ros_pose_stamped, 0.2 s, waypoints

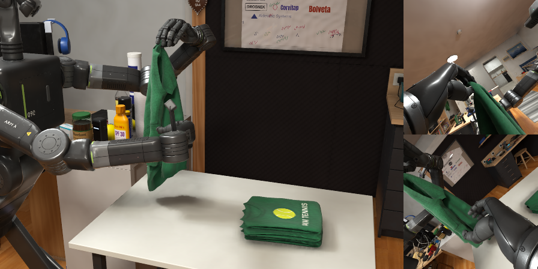R 519 14 1120, -80 57 -17, 58 82 0, 42, tips 15 18 124, 21 76 125, 4 76 125, -12 76 122, -28 78 110. L 465 112 1351, -19 -86 -47, 10 46 -88, 0, tips 15 -46 122, 24 -58 126, 4 -55 125, -12 -50 122, -27 -51 109. Base. Camera 1019 -1165 1531, -30 90 -32, 95 32 0
right_pose: {position: {x: 0.5195, y: 0.0140, z: 1.1204}, orientation: {x: -0.233, y: -0.730, z: -0.193, w: 0.613}}
right_gripper: {position: 0.0422}
right_thumb: {thumb_x: 0.0148, thumb_y: 0.0183, thumb_z: 0.1243}
right_index: {index_x: 0.0212, index_y: 0.0755, index_z: 0.1253}
right_middle: {middle_x: 0.0041, middle_y: 0.0755, middle_z: 0.1253}
right_ring: {ring_x: -0.0121, ring_y: 0.0762, ring_z: 0.1217}
right_little: {little_x: -0.0278, little_y: 0.0781, little_z: 0.1096}
left_pose: {position: {x: 0.4655, y: 0.1121, z: 1.3510}, orientation: {x: -0.089, y: -0.852, z: 0.513, w: 0.056}}
left_gripper: {position: 0.0000}
left_thumb: {thumb_x: 0.0152, thumb_y: -0.0463, thumb_z: 0.1217}
left_index: {index_x: 0.0242, index_y: -0.0577, index_z: 0.1262}
left_middle: {middle_x: 0.0043, middle_y: -0.0547, middle_z: 0.1251}
left_ring: {ring_x: -0.0124, ring_y: -0.0498, ring_z: 0.1217}
left_little: {little_x: -0.0272, little_y: -0.0512, little_z: 0.1092}
base: {forward: 0.0000, left: 0.0000, turn_left: 0.000}

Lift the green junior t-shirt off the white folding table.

right_gripper: {position: 0.0425}
right_thumb: {thumb_x: 0.0149, thumb_y: 0.0181, thumb_z: 0.1243}
right_index: {index_x: 0.0211, index_y: 0.0759, index_z: 0.1256}
right_middle: {middle_x: 0.0041, middle_y: 0.0750, middle_z: 0.1253}
right_ring: {ring_x: -0.0121, ring_y: 0.0768, ring_z: 0.1217}
right_little: {little_x: -0.0270, little_y: 0.0784, little_z: 0.1095}
left_pose: {position: {x: 0.4647, y: 0.1105, z: 1.3508}, orientation: {x: -0.089, y: -0.852, z: 0.513, w: 0.056}}
left_thumb: {thumb_x: 0.0182, thumb_y: -0.0676, thumb_z: 0.1104}
left_index: {index_x: 0.0196, index_y: -0.0404, index_z: 0.1187}
left_middle: {middle_x: 0.0046, middle_y: -0.0469, middle_z: 0.1217}
left_ring: {ring_x: -0.0124, ring_y: -0.0515, ring_z: 0.1217}
left_little: {little_x: -0.0271, little_y: -0.0512, little_z: 0.1092}
